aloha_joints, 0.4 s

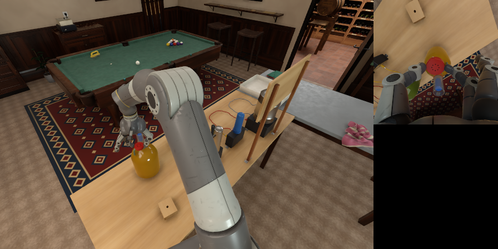R joints -4 37 10 88 -25 65 -71, 656 121 360, 0 0 -100, 34 94 0, 43, tips 0 -35 176, 30 100 174, 0 31 178, -30 105 172. Torso joints 951. Base. Camera 17 125 1027, 68 -29 -67, -39 -92 0
[-0.078, 0.638, 0.171, 1.539, -0.432, 1.138, -1.245, 0.28, 0.000, -0.035, 0.176, 0.030, 0.100, 0.174, 0.000, 0.031, 0.178, -0.030, 0.105, 0.172, 0.951, 0.000, 0.000, 0.000]

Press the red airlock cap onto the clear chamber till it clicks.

[-0.072, 0.741, 0.153, 1.202, -0.520, 1.429, -1.402, 0.18, 0.000, -0.031, 0.175, 0.030, 0.099, 0.174, 0.000, 0.024, 0.176, -0.030, 0.106, 0.172, 0.951, 0.000, 0.000, 0.000]
